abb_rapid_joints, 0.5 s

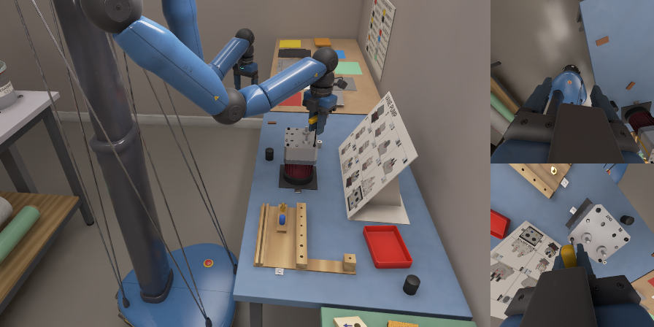R joints -35 33 75 0 -109 165, 521 97 1066, -2 -1 -100, -77 63 1, 19. L joints 62 -1 112 0 -111 0, 239 516 1003, 0 0 -100, 88 -47 0, 77. Torso joints 845. Base. Camera 430 -914 1650, -12 80 -59, 99 12 -3
T_ROB_R: MoveAbsJ [-35.2,33.4,74.5,0.3,-109.0,164.7], vmax, fine, tool0;
T_ROB_R: g_MoveTo 19.4;
T_ROB_L: MoveAbsJ [62.1,-1.0,112.3,0.0,-111.4,-0.1], vmax, fine, tool0;
T_ROB_L: g_MoveTo 77.3;
Set_torso [845.0];
Set_base [0.0,0.0,0.0];

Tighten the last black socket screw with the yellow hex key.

T_ROB_R: MoveAbsJ [-35.5,33.6,75.2,-0.5,-109.7,122.6], vmax, fine, tool0;
T_ROB_R: g_MoveTo 0.3;
Set_base [0.0,-0.1,0.0];
